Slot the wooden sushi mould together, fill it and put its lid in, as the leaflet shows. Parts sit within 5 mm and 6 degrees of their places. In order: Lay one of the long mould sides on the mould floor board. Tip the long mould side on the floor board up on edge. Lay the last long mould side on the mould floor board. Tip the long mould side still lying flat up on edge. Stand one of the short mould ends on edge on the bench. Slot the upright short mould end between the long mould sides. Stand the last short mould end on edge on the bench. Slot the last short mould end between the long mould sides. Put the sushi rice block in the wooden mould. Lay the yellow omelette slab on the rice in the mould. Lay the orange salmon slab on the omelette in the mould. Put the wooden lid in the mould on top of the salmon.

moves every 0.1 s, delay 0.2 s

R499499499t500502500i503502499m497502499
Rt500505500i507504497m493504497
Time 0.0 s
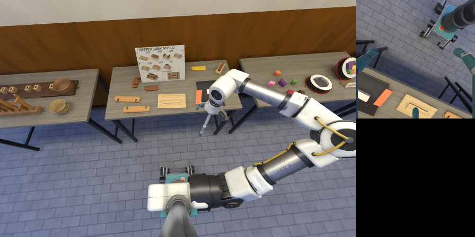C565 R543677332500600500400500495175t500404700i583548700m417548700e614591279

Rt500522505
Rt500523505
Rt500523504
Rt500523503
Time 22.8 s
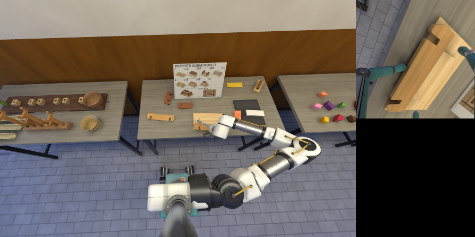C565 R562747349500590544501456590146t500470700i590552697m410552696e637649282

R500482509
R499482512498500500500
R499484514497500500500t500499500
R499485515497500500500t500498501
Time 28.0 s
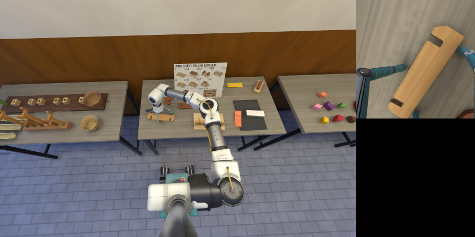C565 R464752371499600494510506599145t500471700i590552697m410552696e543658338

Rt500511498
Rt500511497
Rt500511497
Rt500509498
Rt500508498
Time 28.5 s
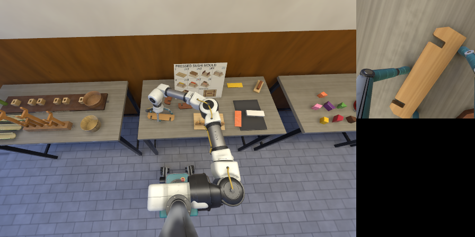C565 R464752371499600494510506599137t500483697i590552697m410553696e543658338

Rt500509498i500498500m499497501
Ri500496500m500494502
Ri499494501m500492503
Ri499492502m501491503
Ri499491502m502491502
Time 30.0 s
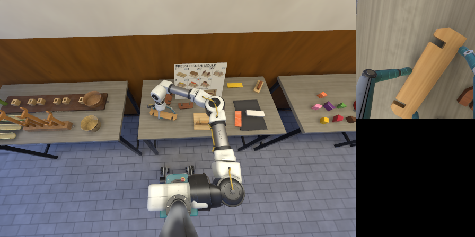C565 R473741372498600494535506593136t500485698i590551697m410552697e554650339

R555479505500549499500
R555484505500549499500
R555489505500549499500
R555493505500549499500
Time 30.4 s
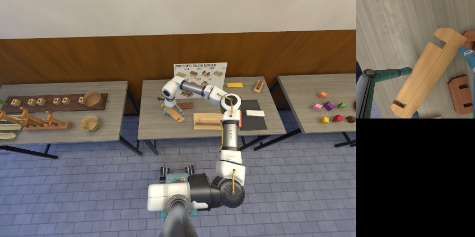C565 R490734374495600497578506563136t500485698i590551697m410552697e571643336

R555496505500549499500e544490484
R555498506500549499500
R555498506500549499500
R555499505500549499500
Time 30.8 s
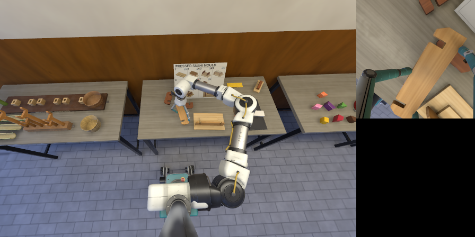C565 R507733377495600500599505514136t500485698i590551697m410552697e585640331

R555498505500549499500
R555498505500549499500
R554499505499549499500e532497480
R554500506499549499500e530498481
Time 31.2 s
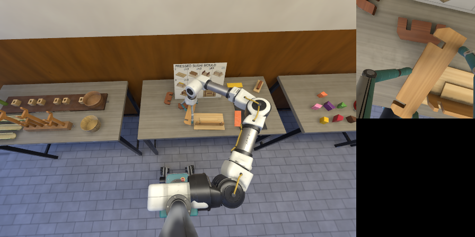C565 R525733379496600502592505461136t500485698i590551697m410552697e597639325

R554501506499549499500e528499481
R555505506500549499500e526499481
R555509506500548499500
R553515506500547499500
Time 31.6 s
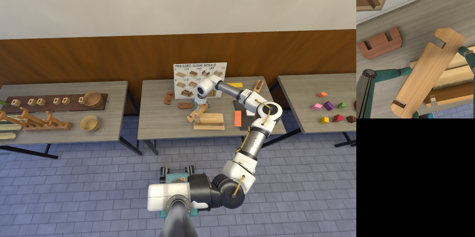C565 R542734381498600503559504419136t500485698i590551697m410552697e606638319

R550518505499544499500
R541518504500537499500
R531514503500528499500
R518508501500517499500
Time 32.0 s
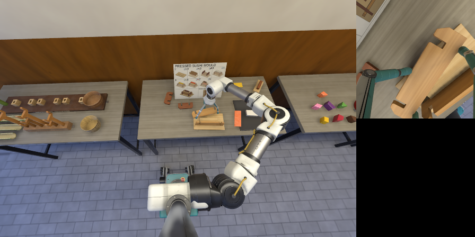C565 R559739383500600503513503401136t500485698i590551697m410552697e612640314

R508503500
hold
hold
hold
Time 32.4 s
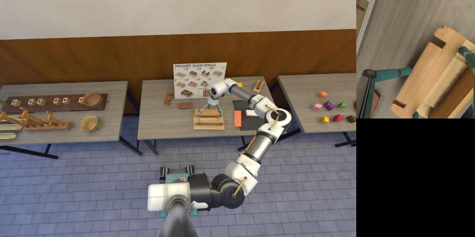C565 R563742384501600503498503400136t500485698i590551697m410552697e613641314

R499506498502500500500
R499514497
R500520497503500500500
R499519498
R499513499
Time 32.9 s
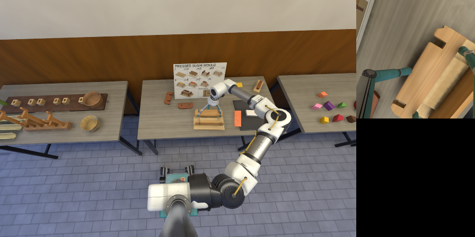C565 R563744384501600504498504400136t500485698i590551697m410552697e614642314

hold
hold
hold
hold
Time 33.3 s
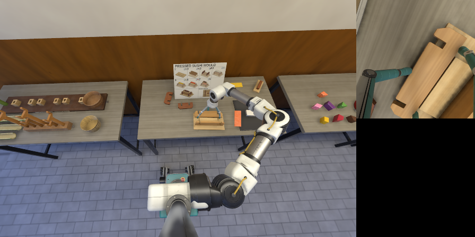C565 R564749384501600506498506400136t500485698i590551697m410552697e614644314

Rt500495500i500501499m501500500
Rt500496499i501502498m500501499
Ri502503497m498502498
R499499498t500496499i501502499m499501499
Rt500492501i500500501
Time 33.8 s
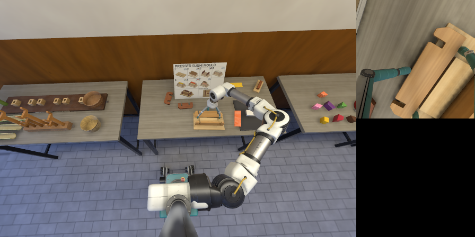C565 R564749384501600506498506400139t500481697i590552696m410552697e614644314

Rt500492502i499498502m501499501
hold
Rt500497502m501499501
Rt500499501
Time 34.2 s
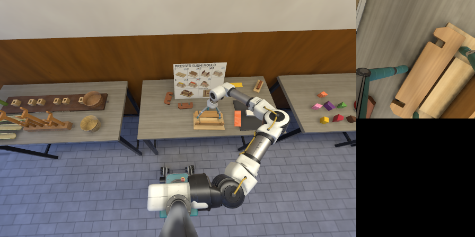C565 R563749384501600506498506400145t500473698i591553697m409553696e614644314

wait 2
R500499501490500501500
R500499503481500501500
R499500505474500501500
R498500506473500501500
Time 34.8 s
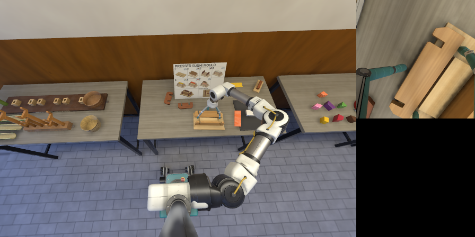C565 R564749384500600498498498400145t500471700i590552697m410552697e611645317

R498500503474500501500
R498500501476500501500
R498500498480500500500
R497499495485500500500
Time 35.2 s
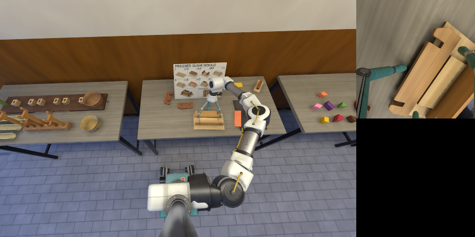C565 R564750383499595469498469405145t500471700i590552697m410552697e597652327

R498498491
R499497489t500499500
R500496491
R500493493
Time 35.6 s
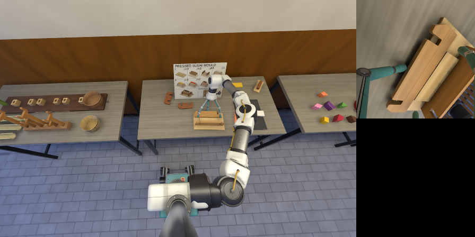C565 R564749381499590456499456410145t500471700i590552697m410552697e590656330

R499489495t500502500
R499486495t500503500
R499483493t500505499
R499482491t500505499e507487496
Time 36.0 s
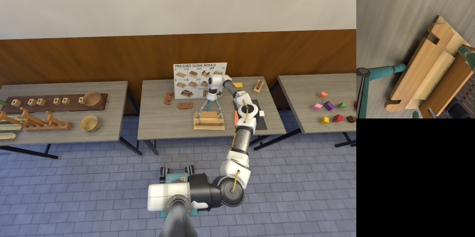C565 R564747379499590456499456410146t500471700i590552697m410552697e592654329

R499481488501500500500
R499482486t500500499
R498483484502500500500t500497501
R499485483503500500500t500496501
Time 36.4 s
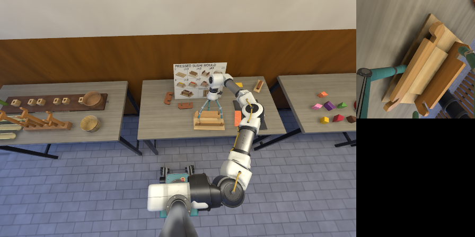C565 R564742376499590457498457410143t500475699i590552697m410552697e596649327

R498488484
R499490486
R499494488
R499496491
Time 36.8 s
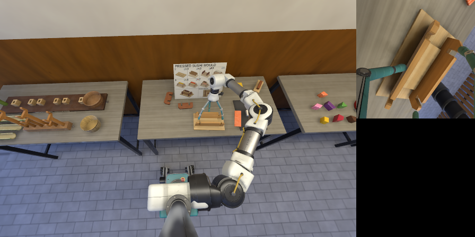C565 R563738372499591460499460409145t500471700i590552697m410552697e601645323

R499497493
R499496496
R499492500
R499487503
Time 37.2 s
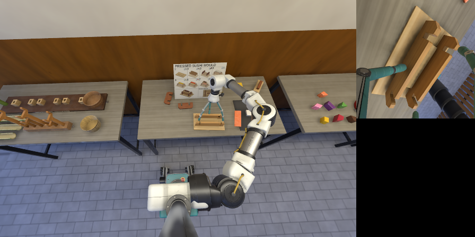C565 R563737370499591460498460409145t500471700i590552697m410552697e603645322

R499481503503500500500
R499478502505500500500
R499482500505500500500
R499488499
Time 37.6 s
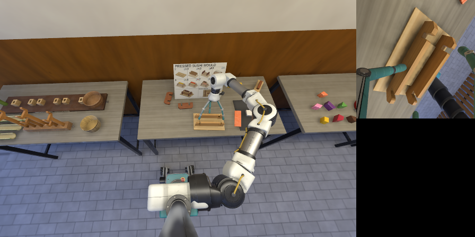C565 R564733371499592462499462408145t500471700i590552697m410552697e604642321

hold
hold
hold
hold
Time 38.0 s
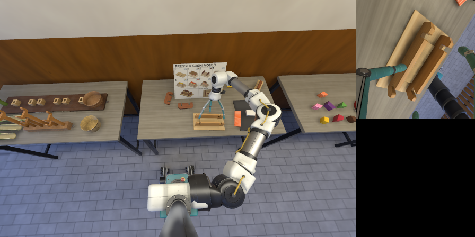C565 R563730371499593464499464407145t500471700i590552697m410552697e605641320

R492493503506500500500
R483489509513499499500
R467490518524498499500
R453495526534497499500
R442500533542496500500
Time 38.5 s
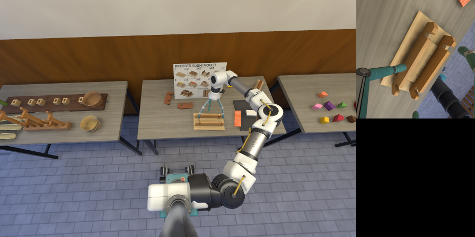C565 R559728374500597475499475403145t500471700i590552697m410552697e606638319

R437504536546496501500e499485497
R434505537548496502500e491486503
R434508537548495503500e482489510
R435511536547495503500
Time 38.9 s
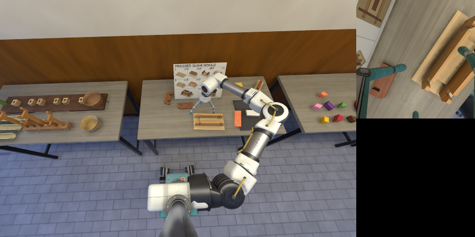C565 R542730389501598522503522402145t500471700i590552697m410552697e605633318

R439514534544495504500
R448514528537496504500
R460512521528496504500
R475507513518498502500
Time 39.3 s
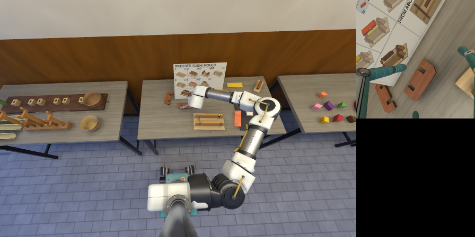C565 R523733403496577564506564424145t500471700i590552697m410552697e596633325

hold
hold
R499499500
hold
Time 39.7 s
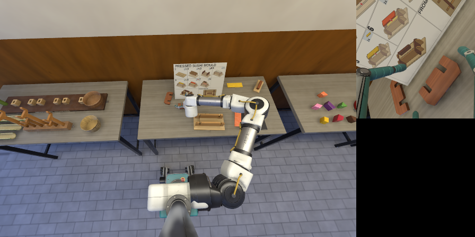C565 R517734407493566575506575434145t500471700i590552697m410552697e592638328

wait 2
Rt500512500i493496503m506496503
Ri493496502m507496502
Rt500512500i493497502m507496502
Rt500513499i495497501m505497501
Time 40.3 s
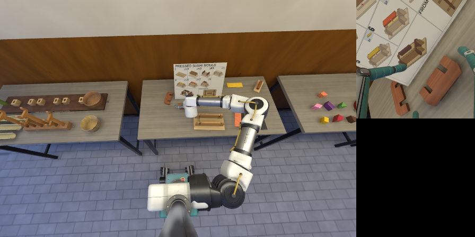C565 R517734408493566575506576435136t500477700i587550698m413550698e592638328

Rt500513498m503498500
Rt500512498
hold
hold
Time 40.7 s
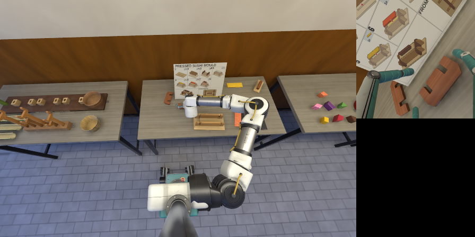C565 R517734408493566575506576435115t500494698i580546700m420546700e592638328

hold
R499510498
R499520497e498514503
R499528497e495518505
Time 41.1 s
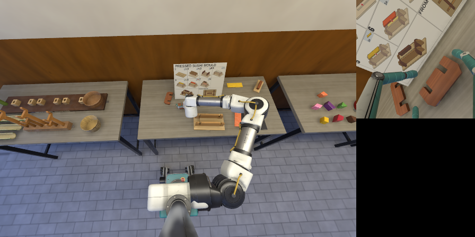C565 R517735408493565575506576435111t500498698i580546700m420546699e592638328

R499527498e494518505
R499519498e498513503
R499510498e500508501
Re501502500
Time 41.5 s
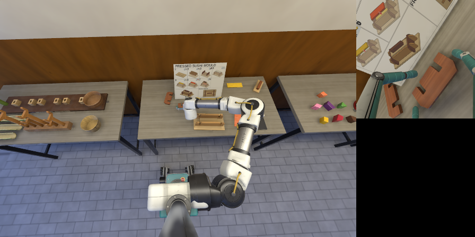C565 R517744407493566575506575435111t500498698i580546700m420546699e591644329

Ri498502499m501502500
Ri498503499m501503501
Ri497505498m502505501
Ri495502499m507501500
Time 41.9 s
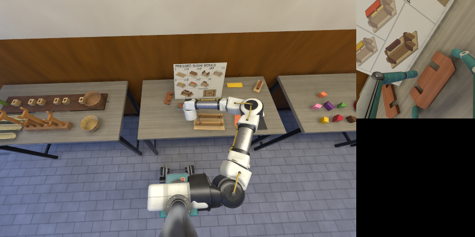C565 R516744407493566575506576435110t500498698i580545699m420544700e590644330

Ri494502499
Ri492499500
Ri489496501m504501500
Ri486493502m504501500
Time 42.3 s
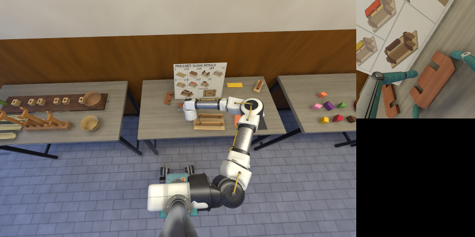C565 R516744407493566575506575435104t500498698i574545698m426544700e590644330

Ri488491503m505501500
Ri494492503
Ri497494502
Ri501499502
